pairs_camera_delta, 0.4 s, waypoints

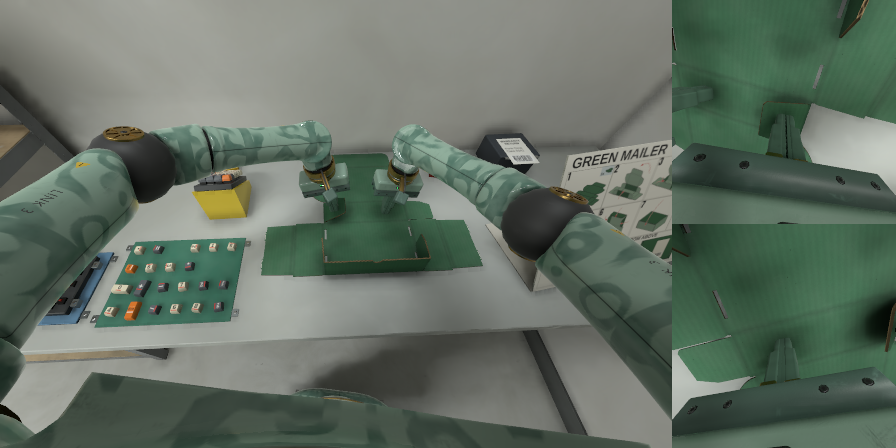R 136 -41 705, -13 59 80, -99 -3 -14, 0. L -6 -47 677, 21 56 80, -98 16 14, 0. Base. Head 6 54. Camera 561, 0 -59 -81

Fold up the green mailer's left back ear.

R: position x=+0 y=+7 z=+8 rotation rx=-0.3 ry=-0.1 rz=+0.0 | L: position x=-21 y=-10 z=-12 rotation rx=-0.3 ry=+0.1 rz=-0.1 grip=+5 | base forward=+0 left=+0 turn_left=+0.0
